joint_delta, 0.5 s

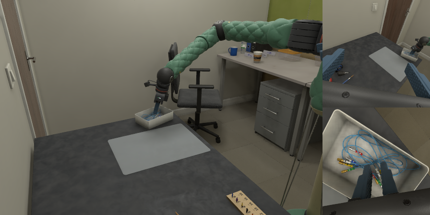R joints 100 99 -121 111 -116 63 59, 527 -752 52, 19 -20 -96, -63 -78 4, 17. L joints 48 35 -22 141 -111 71 15, 583 55 513, 48 -83 -29, -87 -49 -6, 110. Torso joints 712. Camera 1203 325 637, -50 -76 -41, -83 56 -2

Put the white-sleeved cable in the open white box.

R526568609549534630431543 L499500499500499500499500 T501
